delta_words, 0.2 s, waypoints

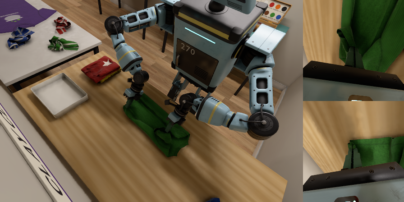R -67 810 601, -34 89 -30, 66 45 60, 3. L 166 777 431, -34 89 -29, 66 45 59, 2. Base. Camera 844, 8 78 62, 100 -10 0

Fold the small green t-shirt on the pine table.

R right 3 down 3 away 2 tipnear 2 tipleft 2 open 3 L right 7 down 14 away 6 tipnear 2 tipleft 2 close 2 B500500500
